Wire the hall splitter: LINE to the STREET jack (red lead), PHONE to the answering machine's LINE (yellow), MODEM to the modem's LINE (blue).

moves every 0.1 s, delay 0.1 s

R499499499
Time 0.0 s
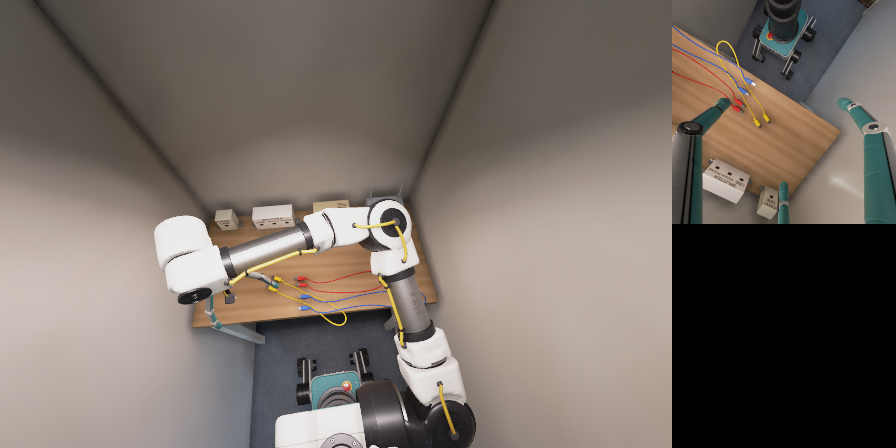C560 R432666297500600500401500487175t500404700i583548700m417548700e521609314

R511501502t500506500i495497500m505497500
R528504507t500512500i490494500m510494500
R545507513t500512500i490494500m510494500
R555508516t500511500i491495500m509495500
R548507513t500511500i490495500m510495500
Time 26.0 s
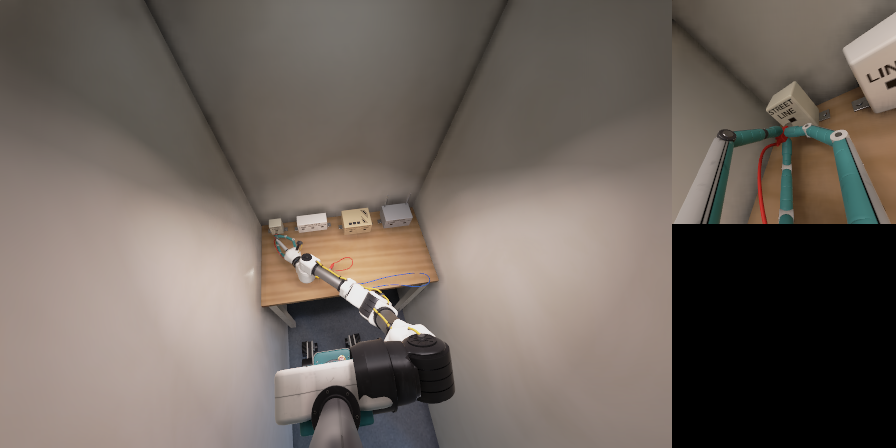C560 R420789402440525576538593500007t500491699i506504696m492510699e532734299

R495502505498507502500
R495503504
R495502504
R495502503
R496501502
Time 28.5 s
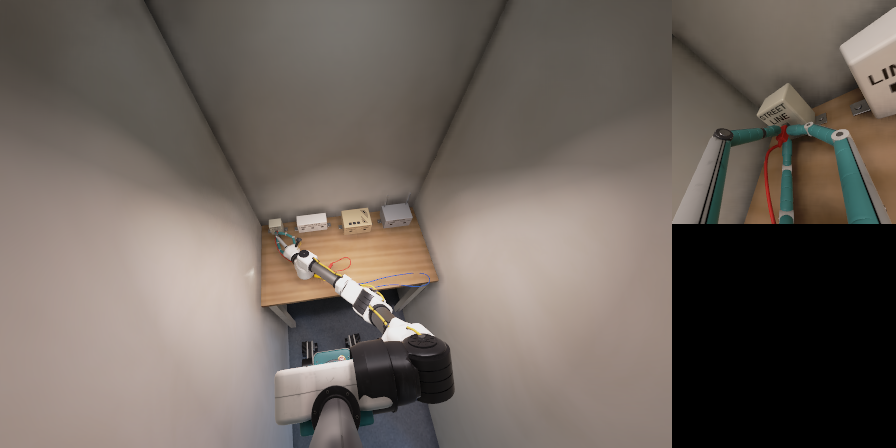C560 R419792407443527577541591498016t500486699i512507699m489511699e527731301

R495499490505508477500t500498500i502501500m494497500
R495499491505508476500
R495499491505509476500
R495499491506509476500
R495499491506509476500m500501500
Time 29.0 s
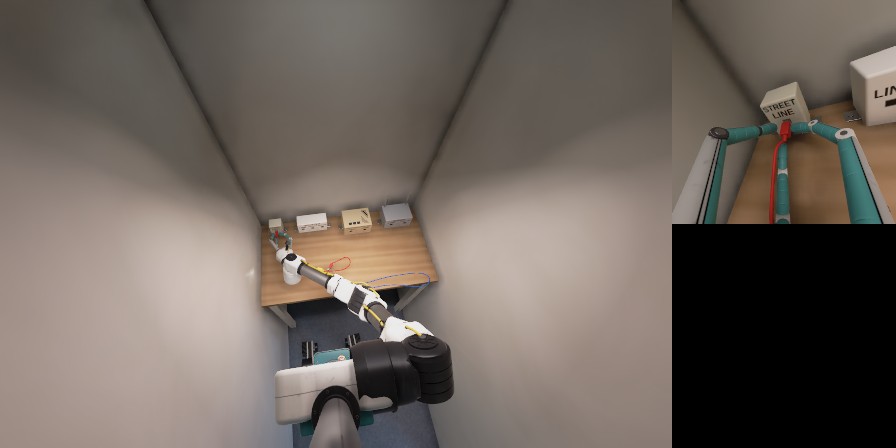C560 R418792404461536585566575498025t500481699i516509699m482508700e522729304

R495499492506509476500m501501500
R495500492506509476500
R495500493505509477500m501500500
R496499494504507483500m501500500
hold
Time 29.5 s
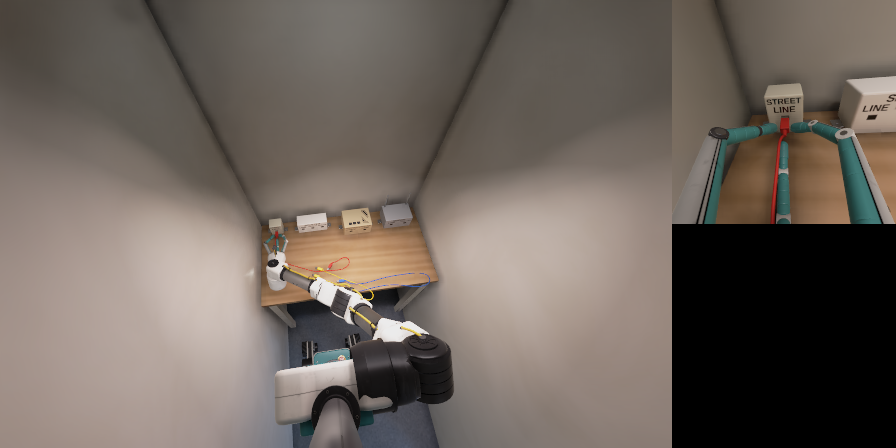C560 R418792403483538591586551495024t500482699i516509699m483509700e507724301

Rm501501500
hold
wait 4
R501499499
Rm500499500
hold
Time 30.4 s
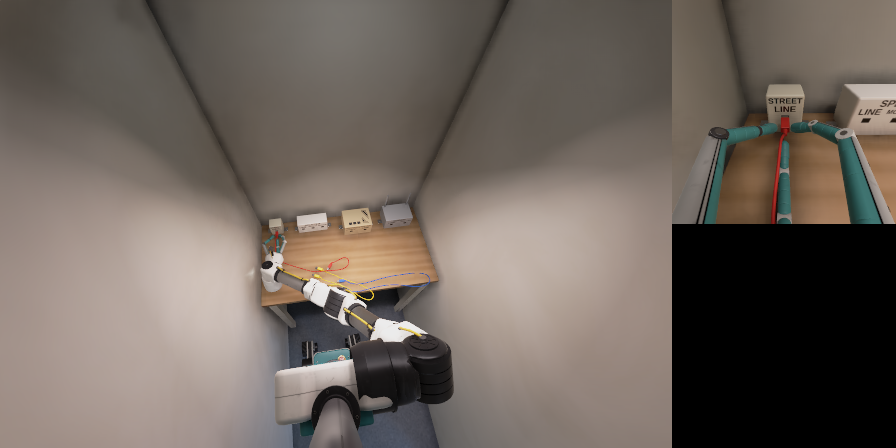C560 R419792402488538592588546493024t500482699i516509699m485510699e501721300

hold
Rm499500500
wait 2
Rt500505500i496498500m504498500
hold
Rt500505500i496498500m504498500
Rt500505500i496498500m504498500
R500499499t500503499i496498499m504498499
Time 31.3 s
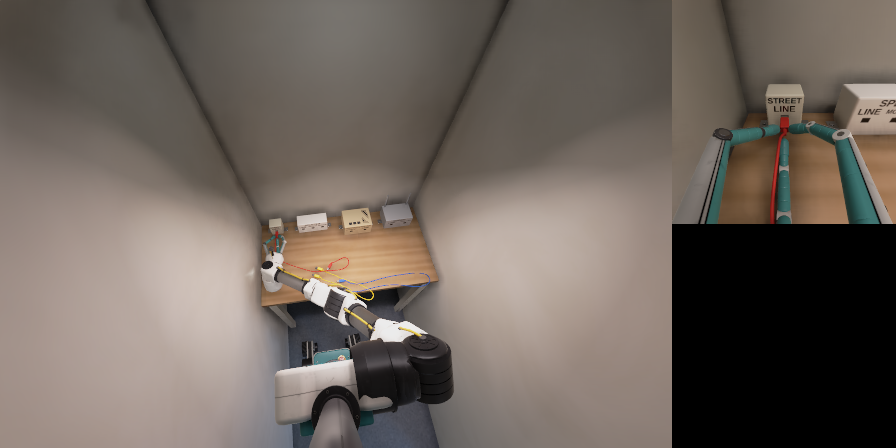C560 R419792402488538592588546493015t500487699i512507699m488507699e501722300

Rt500507498i491495497m509495497
Rt500501500i498499500m501499500
Rt500505499i493496498m505497498
hold
R500499499m506496498
Rm504497499
R500499501i494496498
R500498503t500503499i494497498m503498499
R500498506
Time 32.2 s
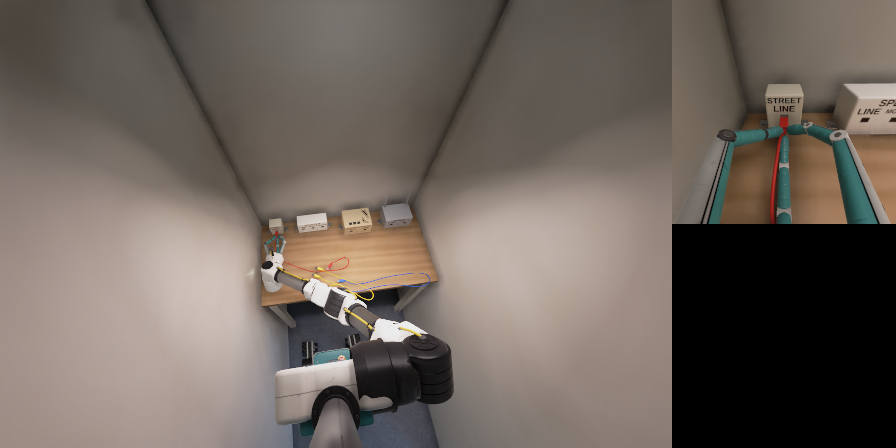C560 R419792402488538592588546493005t500492699i510506699m493504699e501722300

R501498509e494491508
R502498512t500502500
R503498515i495495498
R504498517t500502500i494494497m506496498
R505499518
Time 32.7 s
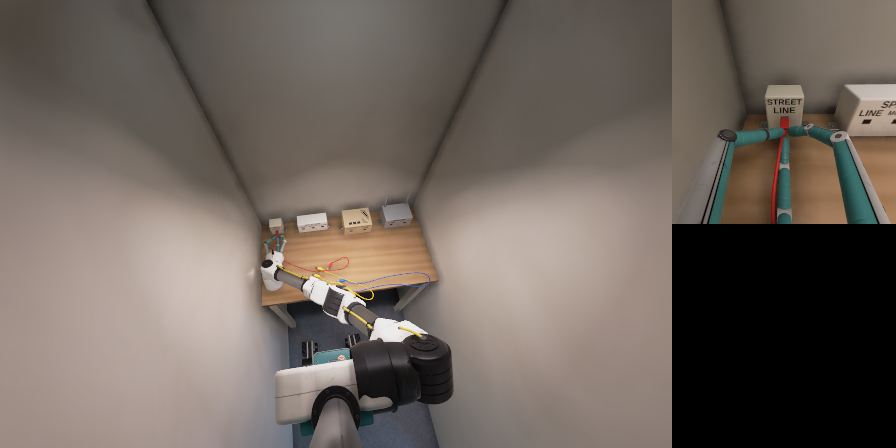C559 R419792404487538592588547493005t500494698i508508700m492505699e500720302

R505499515
R505499514t500502501i493491497m508494497
R504499514t500504500i490490496m511493496
R504499511t500505499i488489495m512492495
R503499505
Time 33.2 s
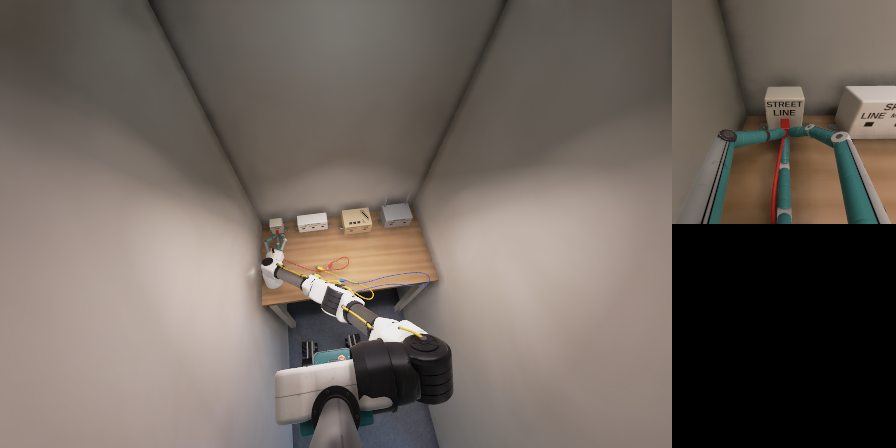C559 R419792407487538592588547493004t500496696i508509699m492506699e499718304

R502500499
R501500495
R501500493
Rt500505499i490490495m511494496
R500499494t500503499i494492497m507496497
